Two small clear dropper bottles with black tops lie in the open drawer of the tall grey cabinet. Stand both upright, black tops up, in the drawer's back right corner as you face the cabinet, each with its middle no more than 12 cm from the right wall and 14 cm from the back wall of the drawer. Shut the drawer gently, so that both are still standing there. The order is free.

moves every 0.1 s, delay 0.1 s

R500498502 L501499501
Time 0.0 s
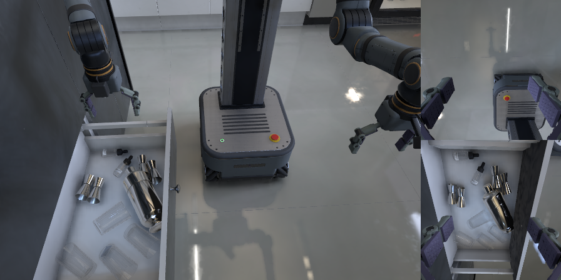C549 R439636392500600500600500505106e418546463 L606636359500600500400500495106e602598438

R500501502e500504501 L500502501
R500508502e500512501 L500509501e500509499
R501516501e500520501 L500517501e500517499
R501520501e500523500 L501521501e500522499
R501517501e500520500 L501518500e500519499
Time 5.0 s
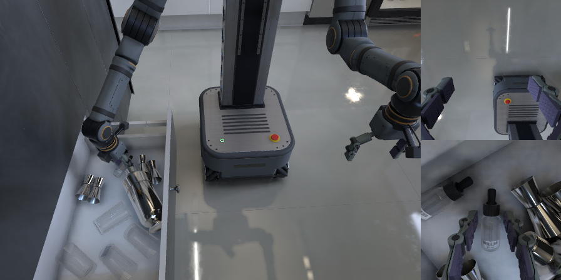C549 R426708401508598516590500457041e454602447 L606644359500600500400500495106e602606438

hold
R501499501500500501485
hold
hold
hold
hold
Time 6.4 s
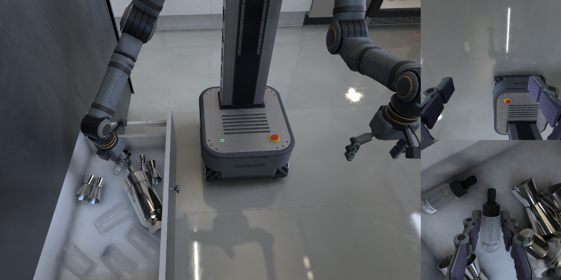C549 R425701401506599516594500465030e450601455 L606644359500600500400500495106e602606438

R491441512500479499500
R489437515501477500500
R488438518501476500500
R489448526501479500500
R491462532501483499500
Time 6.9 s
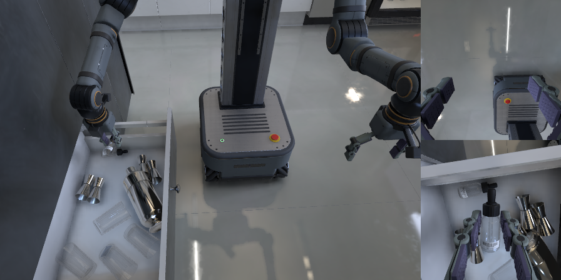C549 R420677408500599516600501495030e433586472 L606644359500600500400500495106e602606438

R496480535502489499500
R498494532
R499503522501498499500
R499508511
R499510503
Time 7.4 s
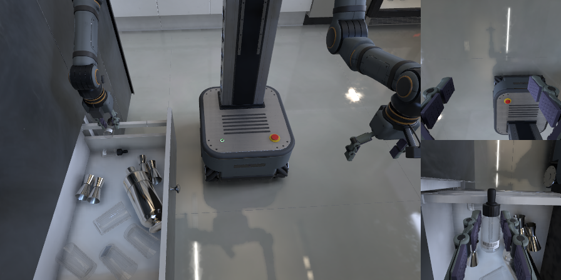C549 R419674418499598517600500505030e424572476 L606644359500600500400500495106e602606438

R500512499
R501512499
R501513500
R501512502
R501512504
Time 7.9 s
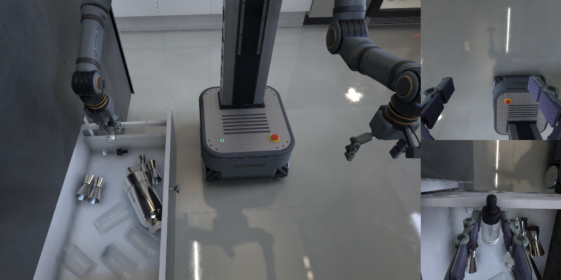C549 R419679418500598518600500505030e429580477 L606644359500600500400500495106e602606438

R501510505
R500508505
R500504503
hold
hold
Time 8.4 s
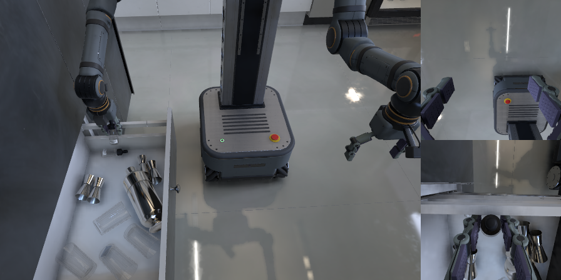C549 R419683419499598517600500505030e431583478 L606644359500600500400500495106e602606438

hold
hold
hold
R501499502
hold
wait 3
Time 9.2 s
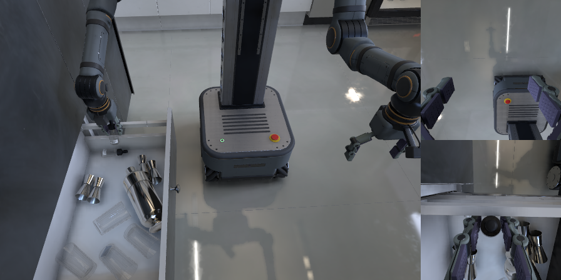C549 R419683420499598517600500505030e431583478 L606644359500600500400500495106e602606438

R500499496500499500500
R500500492500497501500
R499501489499493502500
R497502489499488503500
R496504490499484504500
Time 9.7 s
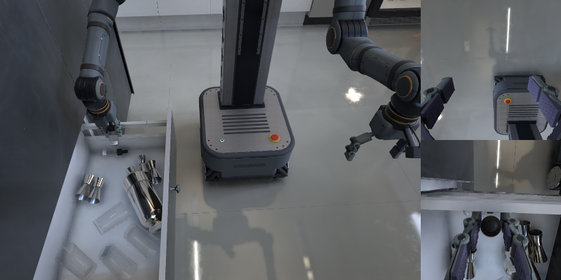C549 R419683417497598517600501510030e433586476 L606644359500600500400500495106e602606438

R495505491498480505500
R494506491499479506500
R494505491499478507500
R494505490500478507500
R494505491501478507500
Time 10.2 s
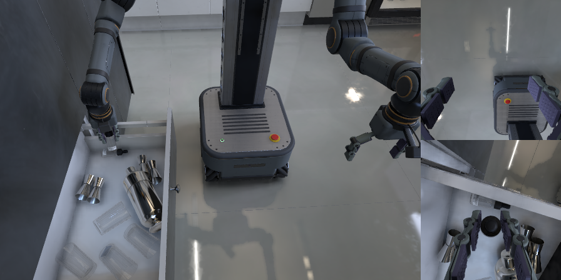C549 R416686413486598514592508537030e437591475 L606644359500600500400500495106e602606438

R494506491501478507500
R494506491502478507500
R494506491502478507500
R494505490503478508500
R494505491503478508500
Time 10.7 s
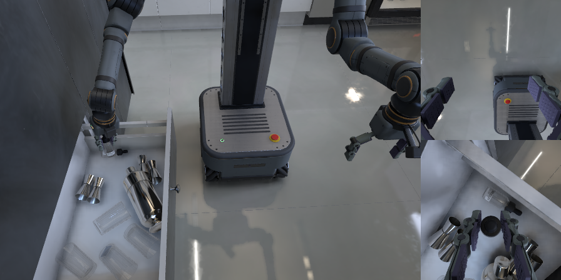C549 R414689409473596510575514565030e442596474 L606644359500600500400500495106e602606438

R494505491504478508500
R494505491505479508500
R494506491505479508500
R495505490505479508500
R494505491506479509500
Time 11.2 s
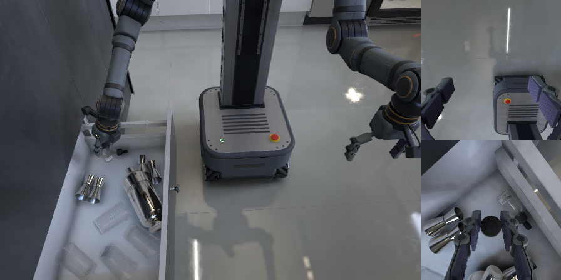C549 R411692405460591506549516586030e448601472 L606644359500600500400500495106e602606438

R495505491506480509500
R494505490507480509500
R495506491508480509500
R494505490508480509500
R495505492508482509500
